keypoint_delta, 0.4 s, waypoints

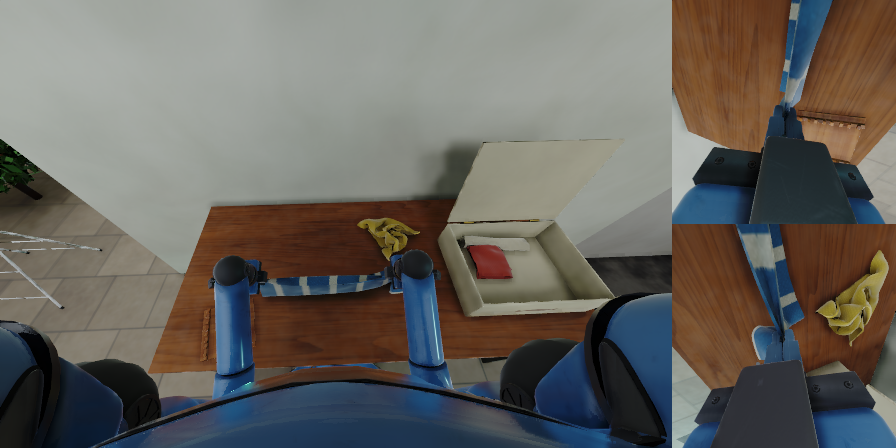R 191 710 309, -1 96 29, -4 -29 96, 5. L -252 710 293, -1 96 29, 4 29 -96, 6. Base. Camera 873, 0 80 60, 100 0 0

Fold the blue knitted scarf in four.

R501528478501501489501507480 L501528479501503479500505489 B500500500
